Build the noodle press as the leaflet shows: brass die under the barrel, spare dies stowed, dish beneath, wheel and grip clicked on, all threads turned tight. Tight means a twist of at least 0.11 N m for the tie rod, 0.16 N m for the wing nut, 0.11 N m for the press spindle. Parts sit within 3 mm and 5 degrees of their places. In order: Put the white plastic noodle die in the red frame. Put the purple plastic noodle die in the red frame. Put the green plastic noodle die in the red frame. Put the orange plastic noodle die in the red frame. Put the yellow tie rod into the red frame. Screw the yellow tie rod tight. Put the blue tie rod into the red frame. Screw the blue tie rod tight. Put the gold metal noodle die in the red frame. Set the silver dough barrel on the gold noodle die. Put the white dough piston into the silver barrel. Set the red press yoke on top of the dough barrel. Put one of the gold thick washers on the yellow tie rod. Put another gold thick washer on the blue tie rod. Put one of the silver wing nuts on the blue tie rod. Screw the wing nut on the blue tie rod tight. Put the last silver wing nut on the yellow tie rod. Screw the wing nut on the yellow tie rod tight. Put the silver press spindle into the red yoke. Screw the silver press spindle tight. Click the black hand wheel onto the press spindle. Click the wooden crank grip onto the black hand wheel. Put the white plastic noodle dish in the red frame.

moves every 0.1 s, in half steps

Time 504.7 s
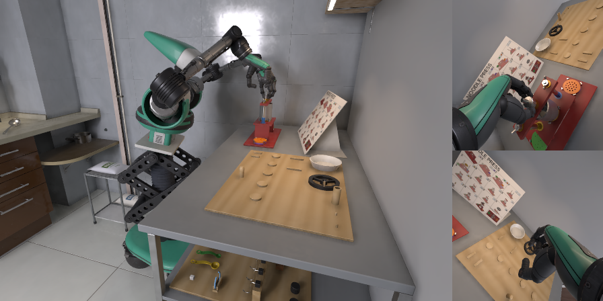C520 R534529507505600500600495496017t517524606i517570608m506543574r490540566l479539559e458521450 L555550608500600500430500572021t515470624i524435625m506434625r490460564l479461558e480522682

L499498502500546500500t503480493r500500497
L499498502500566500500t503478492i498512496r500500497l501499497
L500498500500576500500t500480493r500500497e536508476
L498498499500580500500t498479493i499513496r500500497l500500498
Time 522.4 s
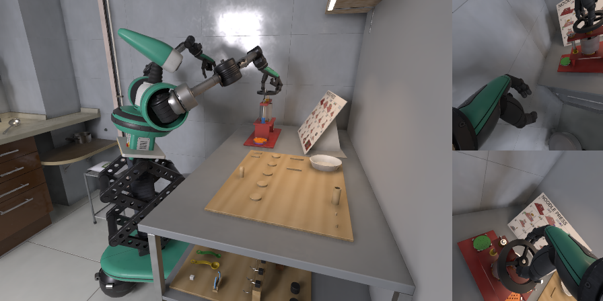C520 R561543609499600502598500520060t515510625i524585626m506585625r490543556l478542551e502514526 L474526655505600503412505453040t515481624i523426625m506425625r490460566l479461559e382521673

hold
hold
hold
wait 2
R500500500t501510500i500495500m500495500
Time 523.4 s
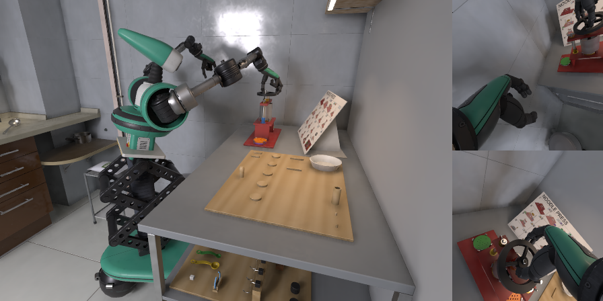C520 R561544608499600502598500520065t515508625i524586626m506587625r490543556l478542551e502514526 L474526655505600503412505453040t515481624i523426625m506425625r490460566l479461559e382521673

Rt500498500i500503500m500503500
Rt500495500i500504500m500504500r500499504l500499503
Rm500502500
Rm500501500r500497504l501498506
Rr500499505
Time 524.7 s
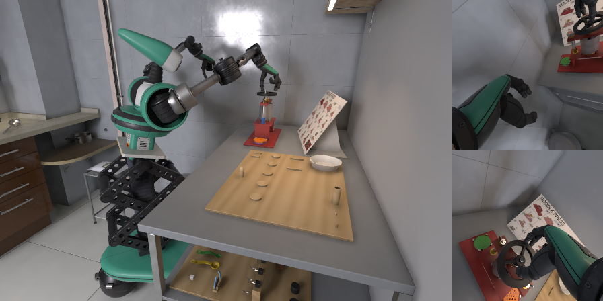C520 R559540608500600502598500520055t515511625i524582626m506581626r491540566l478539560e501512526 L474526655505600503412505453040t515481624i523426625m506425625r490460566l479461559e382521673

R480498493t500510500i500488500m500488500
Rt500509500i500487500m500488500
R497504500t500510500i500487500m500487500
R500512500t500511500i500493500m500494500
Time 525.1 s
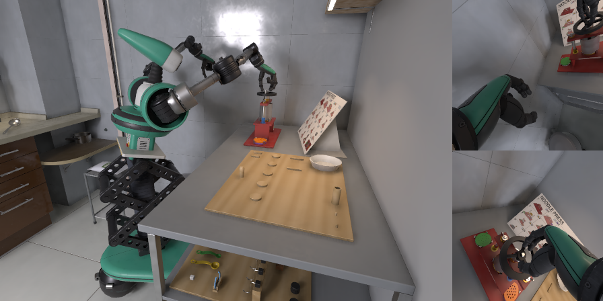C520 R556540607500600500598500520028t515522625i524566626m506565626r490540566l478539560e501511525 L474526655505600503412505453040t515481624i523426625m506425625r490460566l479461559e382521673

R500518500i500496500
R500518500t501512497i499492498m500493498r500500499l501500499
R500516500t500502500i500497500m500497500r500500501l501500500
R498518499t500504499i500498499m500498499
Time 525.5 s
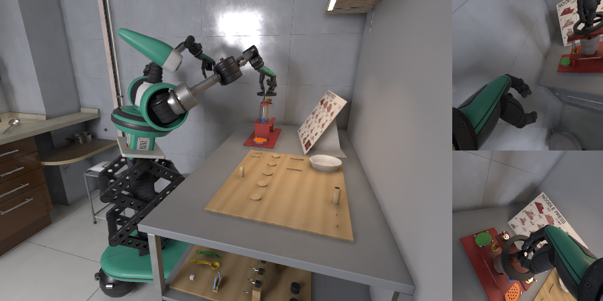C520 R556542607500600501598500520015t515531624i524560625m506561625r491540565l479539559e502512524 L474526655505600503412505453040t515481624i523426625m506425625r490460566l479461559e382521673

R497524500t500507498i499497499m500497499r500500499l500500499
R499530502r499500497l500500498
R500532500m500496499l500500498
Rr500501498l500500498
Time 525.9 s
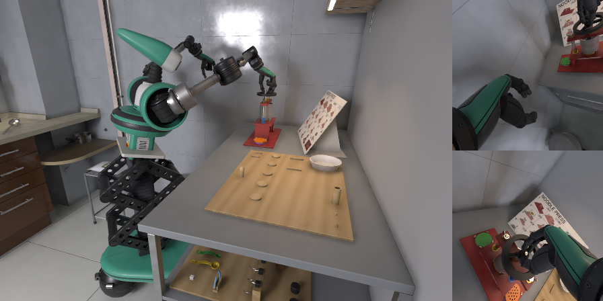C520 R556543607501600501598499520016t516531624i524562626m506563625r490540564l479539558e502512523 L474526654505600503412506453040t515481624i523426625m506425625r490460566l479461559e382521673

hold
R502528501t500508498
Rt500509498i499494498m500495499r500500499
Rt500510498m500494499
R502518501t500505499i499497499m500497499
R502504501t500500499i500500501m500500501r500500501
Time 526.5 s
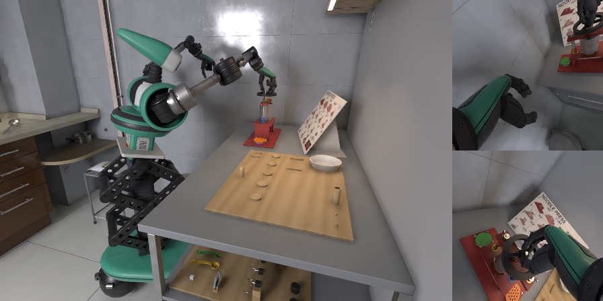C520 R556543607501600501598499520016t515531624i524562625m506563624r490541562l479539556e502513523 L474526654505600503412505453040t515481624i523426625m506425625r490460566l479461559e382521673

R497490500t500499500i500501500m500501500
R491478498t500498500i500502500m500502500
R475474495t500498501i500503500m500503500
R460482492t500497500i500506500m500503500r500500501l500500501
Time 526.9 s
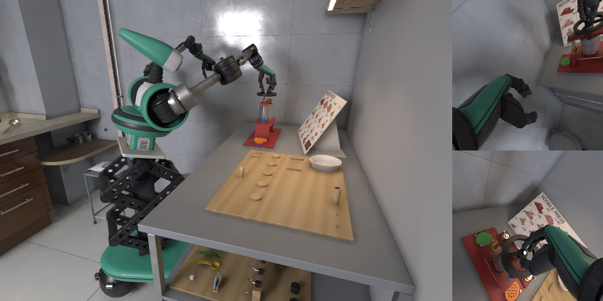C520 R554540607500600500598500520021t515529624i524564626m506565625r490541563l479539556e501511523 L474526655505600503412505453040t515481624i523426625m506425625r490460566l479461559e382521673

R452494489r500500502l500500502
R455500488t500498500i500502499m500502500
R465500492m500501501r500500502l500500502
hold
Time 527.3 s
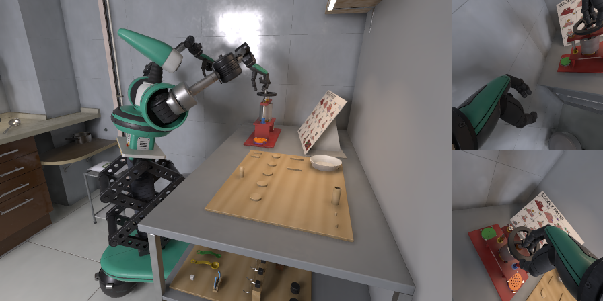C520 R545539605500600501598500520027t515526624i524568625m506567625r490541565l478539559e501509518 L474526655505600503412505453040t515481624i523426625m506425625r490460566l479461559e382521673

R494506500r500499501
R499516502
R500524500
R501524498
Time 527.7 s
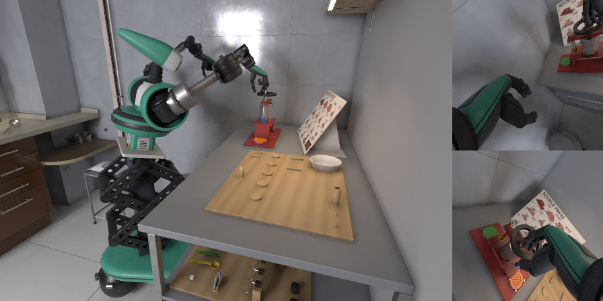C520 R544542605500600500598500520027t515526624i524568625m506567626r490540566l478539559e502510518 L474526655505600503412505453040t515481624i523426625m506425625r490460566l479461559e382521673

R498518499
R498510499
hold
R500502500m500501500
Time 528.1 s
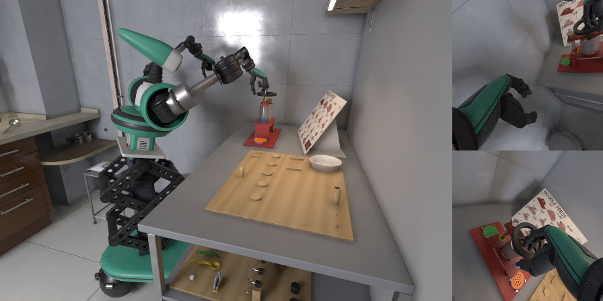C520 R544544605500600500598500520027t515526624i524568625m506567625r490540566l478539559e502510517 L474526655505600503412505453040t515481624i523426625m506425625r490460566l479461559e382521673

Rt500505501i500496501m500495500
Rt500510501i500490501
Rt500505500i500492500m500495500
Rt500506499i499494499m500494499
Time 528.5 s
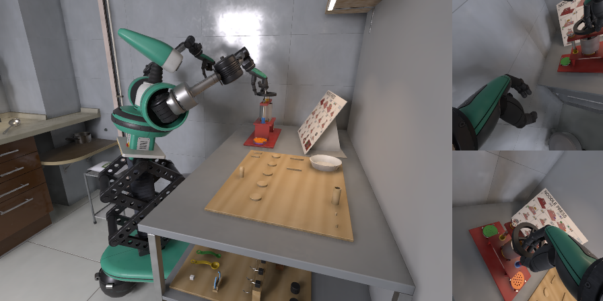C520 R545545605500600500598500520014t515533625i524561626m506562625r490540566l478539559e502510517 L474526655505600503412505453040t515481624i523426625m506425625r490460566l479461559e382521673

Rt500502499m500499500
Rt501509497i499494498m500498498r500500499l501500499
Rt501514495i498491497m500495497r500500497l501500497
Rt502517494i498489496m500493496
Ri498488496r500500497l500500497
Rt502516494m499493497r500500497
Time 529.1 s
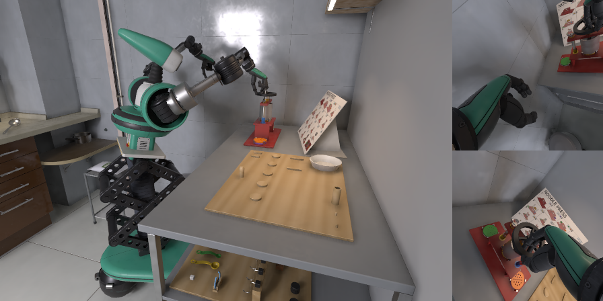C520 R544545605500600500598500520009t515536624i524560626m507560624r491540563l479539556e503510517 L474526655505600503412505453040t515481624i523426625m506425625r490460566l479461559e382521673

Rt502517494l500501498
Rt502518494i498488496r500500497l501501498
Rt502519493m500492497l500501498
Ri498487496r500501497l500501498
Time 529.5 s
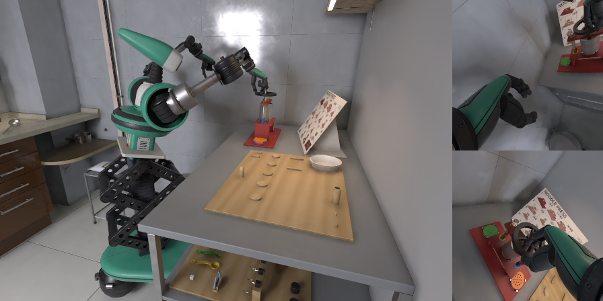C520 R544545605500600500598500520009t515536624i524560626m506560624r491540559l479541553e503510517 L474526655505600503412505453040t515481624i523426625m506425625r490460566l479461559e382521673

Rl500500498
Rt502520492i498486495r499501498l500501498
R497496500r499501499
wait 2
R497492500t502519493i497487495r500502499
R497490500
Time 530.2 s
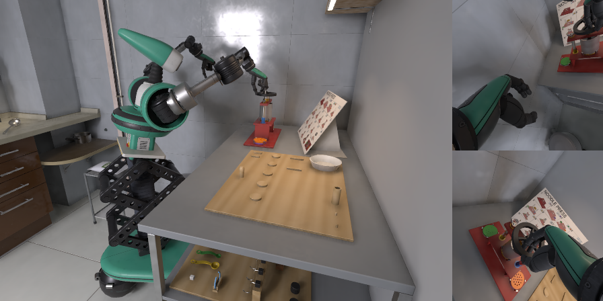C520 R545544605500600500598500520009t515536624i525560626m506560625r490542556l478542551e502510517 L474526655505600503412505453040t515481624i523426625m506425625r490460566l479461559e382521673

R497488500
Rt502518493i497488495m499493497
hold
Rt502517494i498488496
Rt502519493
R497494497i498487495
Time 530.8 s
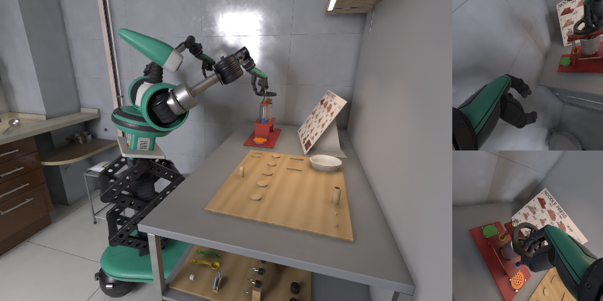C520 R545544605500600500598500520009t515536624i524560626m506560625r490543556l478542551e502510517 L475526655505600503412505453040t515481624i523426625m506425625r490460566l479461559e382521673

R496498499t502514495i498490496m500494497
R497498500t500505499i499497499m500498499
Rt500499500i500501500m500501500
R498498499t500499500i500501500m500501500
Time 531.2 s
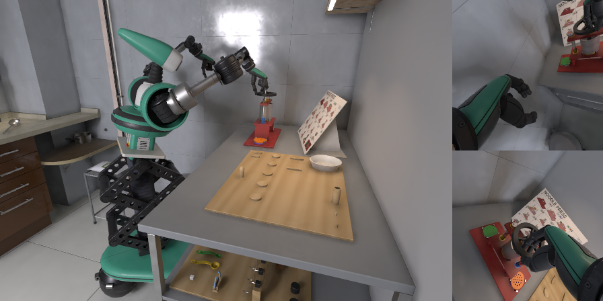C520 R544544605500600500598500520012t515534624i523562626m506561625r490543556l478542551e502510517 L474526655505600503412505453040t515481624i523426625m506425625r490460566l479461559e382521673

Rt500498500i500502500m500502500
Rt500498500i500502500m500502500
Rt500494500i500506500m500505500r500499501l500499501
Rt500493500m500506500r500499502
Ri500503499m500503500r500498506l500498505
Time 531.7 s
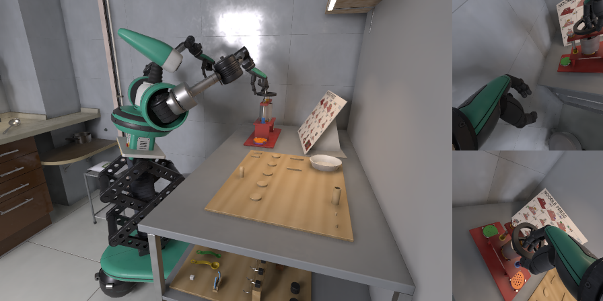C520 R544544605500600500598500520023t515529624i524567626m506567625r490542557l478541552e502510517 L474526655505600503412505453040t515481624i523426625m506425625r490460566l479461559e382521673

Rr500499504l500499504
Rl501498504
Rm501501500r500500502l501499503
R498496499
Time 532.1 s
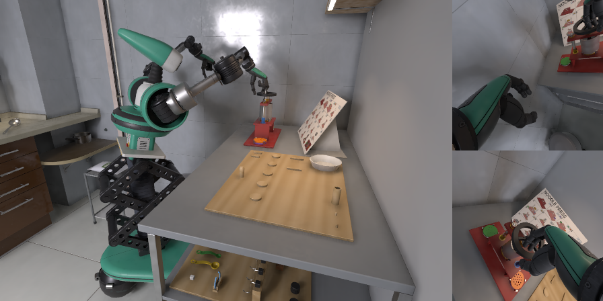C520 R544544605500600500598500520026t514526624i524568625m506567625r490541562l479539557e502510517 L474526655505600503412505453040t515481624i523426625m506425625r490460566l479461559e382521673

R498480499r500500502l500500502
R498462496r500500502
R494456479500498500500r500500502l500500502e490480484
R488460456498494499500r500500502
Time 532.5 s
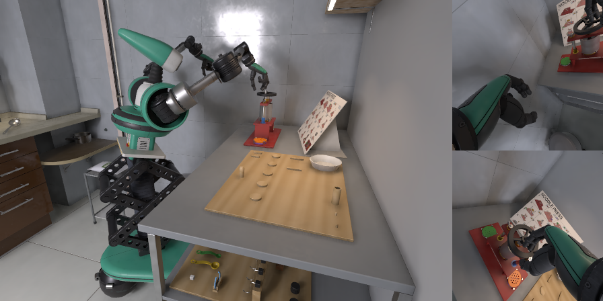C520 R544537602500600500598500521027t514526624i524568625m507568625r490541565l478539559e501508516 L474526655505600503412505453040t515481624i523426625m506425625r490460566l479461559e382521673

R481466424500490497500
R476470401501486498500r500499501
R472472390501486498500
R470472389501486498500
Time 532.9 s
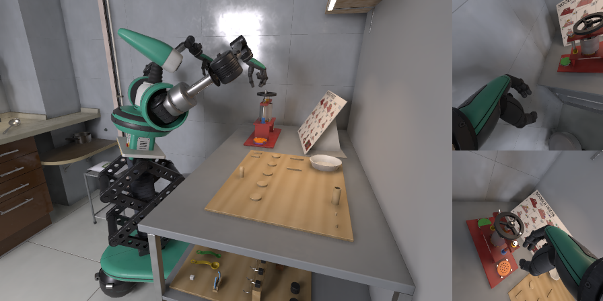C520 R538531583502600501595498530027t514526624i524568625m507568625r490540566l478539560e501508496 L474526654505600503412505453040t515481624i523426625m506425625r490460566l479461559e382521673

R471472392500484497500
R472472390498484499500
R472472390498486499500
R473472392500486500500e467532409
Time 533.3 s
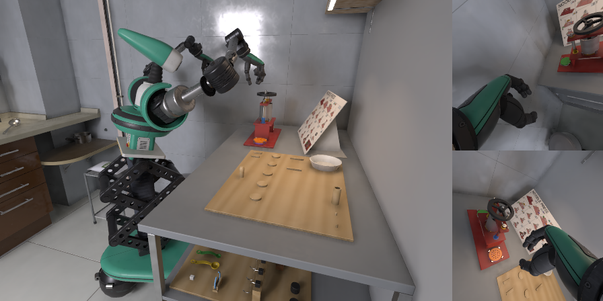C520 R533526560504600502592495540027t514526624i524568625m507568625r490540566l478539560e497513475 L474526655505600502412505453040t515481624i523426625m506425625r490460566l479461559e382521673

R475476406500486500500
R479482425500490500500
R489488457498494499500
hold
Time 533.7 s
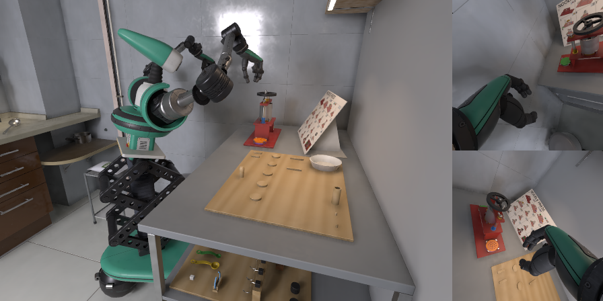C520 R529523547505600503589494546027t514526624i524568625m507568625r490540566l478539560e491519463 L474526654505600503412505453040t515481624i523426625m506425625r490460566l479461559e382521673

hold
R499500502
hold
B499499494
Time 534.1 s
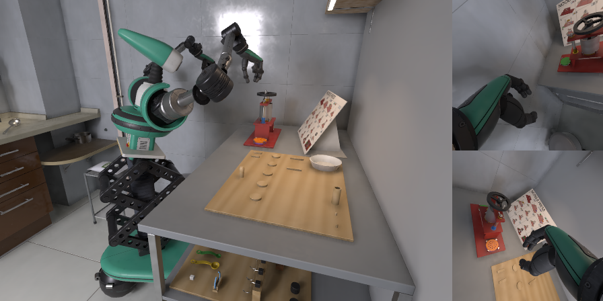C520 R529523547505600502589495546027t514526624i524568625m507568625r490540566l478539560e491519463 L474526655505600503412505453040t515481624i523426625m506425625r490460566l479461559e382521673

B496497484
B492495471
B489493460
B487491449
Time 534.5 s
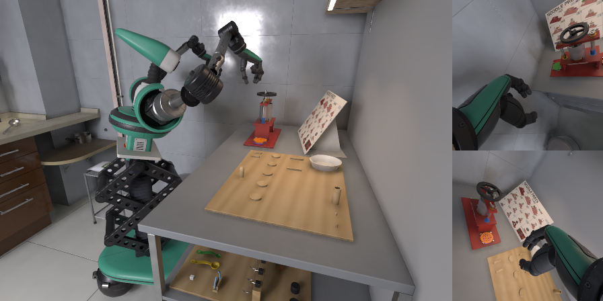C520 R527523532505600502593495537027t514526624i524568625m507568625r490540566l478539560e483519453 L482526644505600502408505462040t515481624i523426625m506425625r490460566l479461559e390521671

B484489440
B482488432
B480487426
B479486421
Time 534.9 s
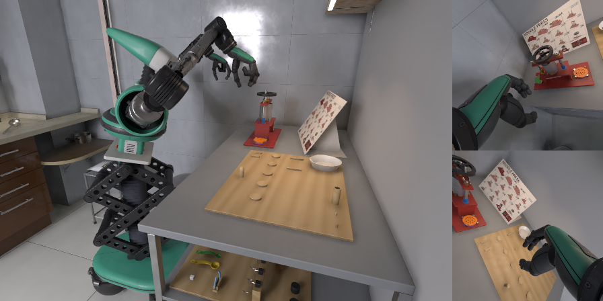C520 R516523499505600501598495518027t514526624i524568625m507568625r490540566l478539560e460519431 L495526617505600501402505481040t515481624i523426625m506425625r490460566l479461559e409521663

R498498499 B478486418
B478486417
B478486419
B479486422
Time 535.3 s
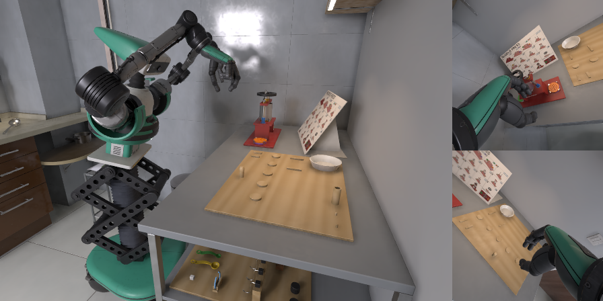C520 R496523463505600500600495495027t514526624i524568625m507568625r490540566l478539560e425519411 L502526583505600500400505504040t515481624i523426625m506425625r490460566l479461559e430521648

B481488426
B483489433
B485490442
B487491451
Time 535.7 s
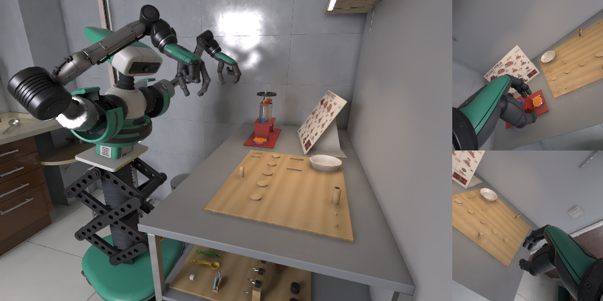C520 R474523439505600499597495476027t514526624i524568625m507568625r490540566l478539560e394519401 L503526556505600499403505522040t515481624i523426625m506425625r490460566l479461559e444521632

B490493462
B493495474
B496497486
hold
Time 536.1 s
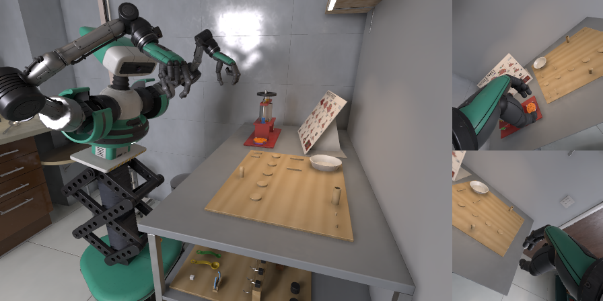C520 R465523432505600498595495470027t514526624i524568625m507568625r490540566l478539560e379519398 L502526547505600499404505529040t515481624i523426625m506425625r490460566l479461559e450521625

hold
hold
hold
hold
